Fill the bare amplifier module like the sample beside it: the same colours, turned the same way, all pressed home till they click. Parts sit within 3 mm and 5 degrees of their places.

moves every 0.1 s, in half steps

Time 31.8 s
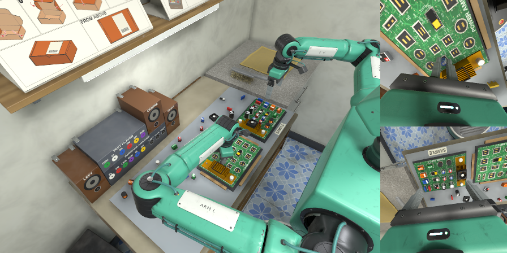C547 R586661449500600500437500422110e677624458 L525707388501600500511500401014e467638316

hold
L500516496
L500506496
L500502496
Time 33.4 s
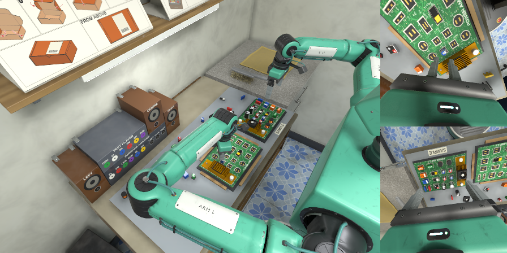C547 R586662449500600500437500422110e677624458 L523697387500600500510500401025e465632314

L404480476500508500500
L381494470500508500500
L373500470500510500500
L373500470500510500500
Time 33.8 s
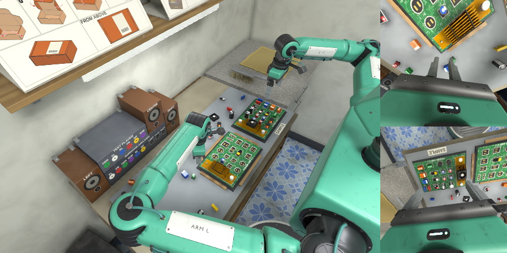C547 R586662449500600500438500422110e677624458 L495695381501600500502500400025e459631298

L372498471500510500500
L373498470501510502500e490494446
L372498471499510503500
L373498470498510501500
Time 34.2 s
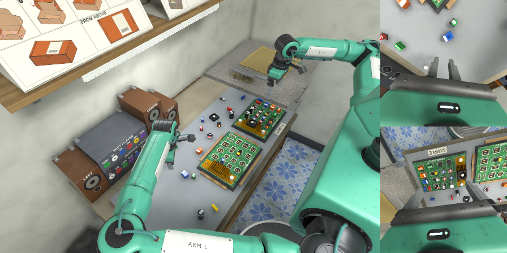C547 R586662449500600500437500422110e677625458 L467695375501600499495499400025e456630284

L373500470500510500500
L372502471501510502500
L372516471501510502500
L379534471501508502500
